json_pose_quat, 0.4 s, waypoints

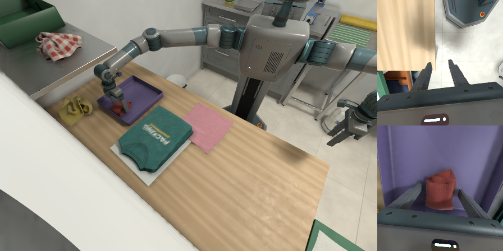R 555 -760 28, 0 0 -100, 25 97 0, 112. L 430 387 142, 0 0 -100, -99 11 0, 50. Base. Camera 1051 -77 839, -52 -22 -82, -38 93 -1
{"right": {"position": [0.555, -0.760, 0.028], "rotation": [0.000, 0.127, 0.992, -0.001], "gripper": 0.112}, "left": {"position": [0.430, 0.387, 0.142], "rotation": [0.000, 0.668, -0.744, -0.002], "gripper": 0.050}, "base": [0.000, 0.000, 0.000]}

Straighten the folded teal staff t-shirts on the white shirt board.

{"right": {"position": [0.555, -0.759, 0.118]}, "left": {"position": [0.430, 0.388, 0.142], "rotation": [0.001, 0.668, -0.744, -0.001]}}
